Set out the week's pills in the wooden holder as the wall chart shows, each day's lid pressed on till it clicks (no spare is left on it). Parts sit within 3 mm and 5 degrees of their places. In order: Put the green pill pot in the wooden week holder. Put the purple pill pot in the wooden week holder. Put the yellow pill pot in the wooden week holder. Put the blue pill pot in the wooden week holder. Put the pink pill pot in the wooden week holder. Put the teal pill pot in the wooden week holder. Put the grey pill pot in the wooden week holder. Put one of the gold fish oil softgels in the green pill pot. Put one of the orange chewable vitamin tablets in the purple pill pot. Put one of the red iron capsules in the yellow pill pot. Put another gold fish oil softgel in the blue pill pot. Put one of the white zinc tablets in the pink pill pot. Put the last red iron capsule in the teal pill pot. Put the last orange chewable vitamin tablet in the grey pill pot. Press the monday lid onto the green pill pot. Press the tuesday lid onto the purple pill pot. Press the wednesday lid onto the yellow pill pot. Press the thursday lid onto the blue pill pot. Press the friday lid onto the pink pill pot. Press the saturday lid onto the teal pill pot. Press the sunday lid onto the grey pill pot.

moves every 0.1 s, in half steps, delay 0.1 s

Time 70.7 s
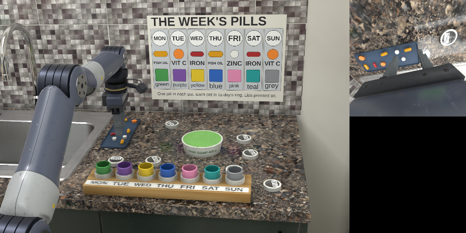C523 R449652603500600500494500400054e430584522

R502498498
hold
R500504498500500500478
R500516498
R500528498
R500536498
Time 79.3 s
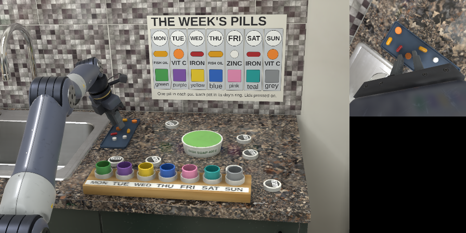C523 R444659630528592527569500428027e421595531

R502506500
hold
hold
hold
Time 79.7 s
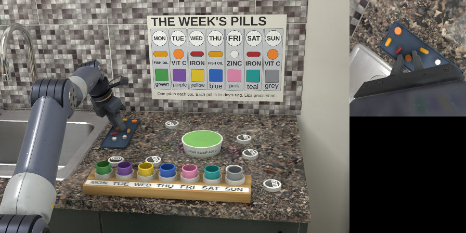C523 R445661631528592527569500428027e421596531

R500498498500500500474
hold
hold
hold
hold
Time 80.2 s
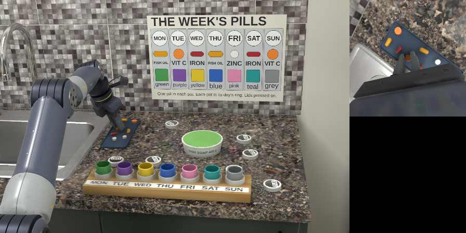C523 R445661631528592527569500428017e421596531

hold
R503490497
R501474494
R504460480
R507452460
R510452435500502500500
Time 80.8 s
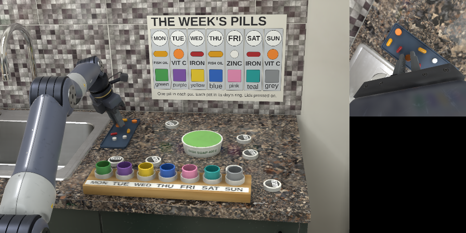C523 R445656629528592527569500428017e421593529

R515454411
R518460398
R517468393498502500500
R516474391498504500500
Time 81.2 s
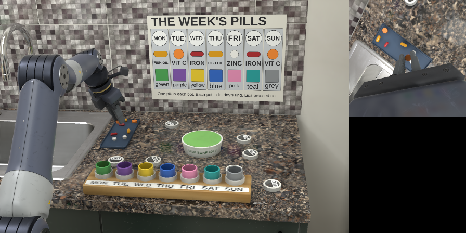C523 R448647611528592527569500427017e421574514

R518476389
R518480389
R518484389500502500500
R518488389
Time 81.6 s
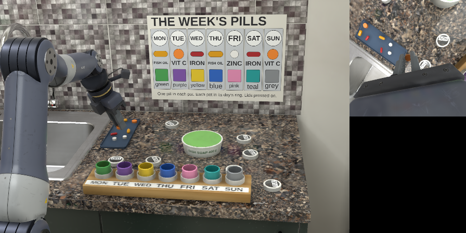C523 R452642587529592527568500426017e421561493

R518490389498502502500
R519494387498504502500
R519498387
R517504393
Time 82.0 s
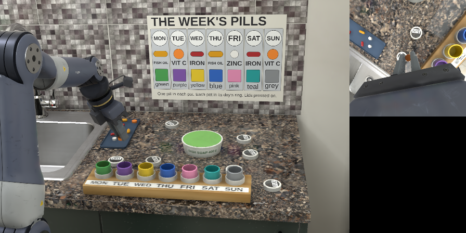C523 R456640560529592526566501425017e418553468

R517512405
R513518429498502500500
R507518459
R504518480
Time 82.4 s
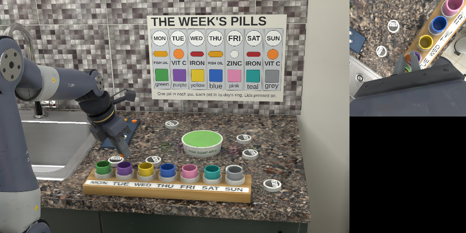C523 R459643542529592525565500424017e415551456

R502516492
R500510498
hold
R500500500
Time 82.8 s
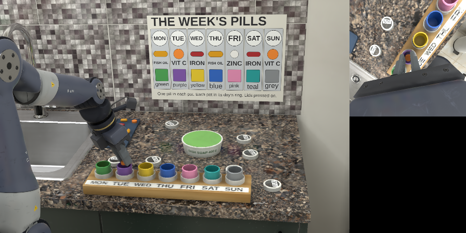C523 R459646540529592525565500424017e415551457

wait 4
R502500500
hold
R500500500
hold
R500500500
R500500500500500500518
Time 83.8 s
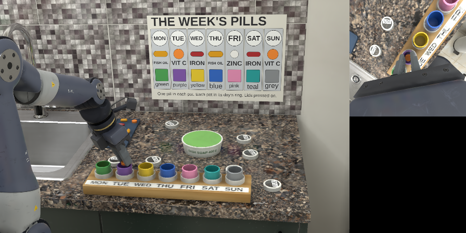C523 R459646540529592525565500424017e415551457

hold
hold
hold
R500498500
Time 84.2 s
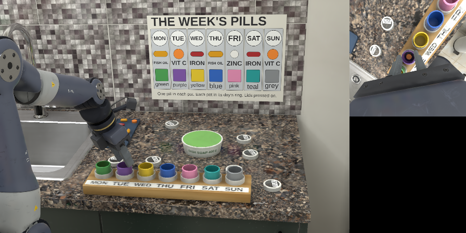C523 R459646540529592525565500424035e415551457

R500490500
R499482504
R495476523500504500500
R490474547500508502500
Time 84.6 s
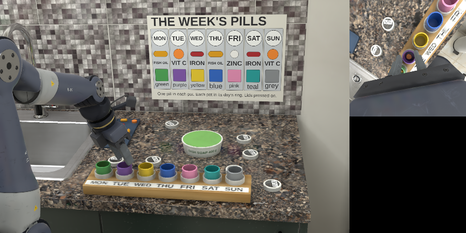C523 R459644541529592525565500424035e415551457

R483480570497510503500
R477488585497512505500
R475496595497512505500
R477500597497514505500
